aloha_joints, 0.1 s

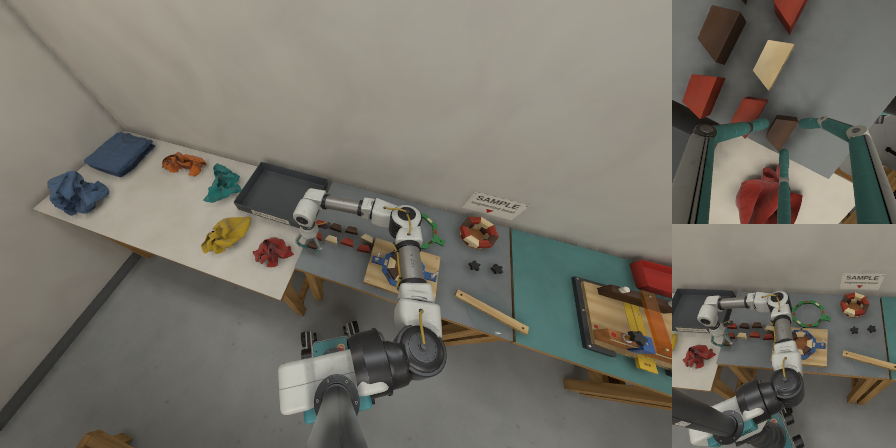R joints 83 22 -94 82 -97 82 91, 533 7 24, 0 0 -100, -87 50 0, 51, tips 0 -32 199, 27 16 200, -27 16 199. Torso joints 405. Base. Camera 55 -18 1043, 49 -9 -87, -19 -98 0
[1.444, 0.382, -1.641, 1.435, -1.688, 1.430, 1.587, 0.29, 0.000, -0.032, 0.199, 0.027, 0.016, 0.200, -0.027, 0.016, 0.199, 0.405, 0.000, 0.000, 0.000]

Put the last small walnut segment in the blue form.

[1.444, 0.381, -1.641, 1.434, -1.688, 1.429, 1.587, 0.26, 0.000, -0.026, 0.199, 0.022, 0.013, 0.199, -0.023, 0.013, 0.199, 0.405, 0.000, 0.000, 0.000]
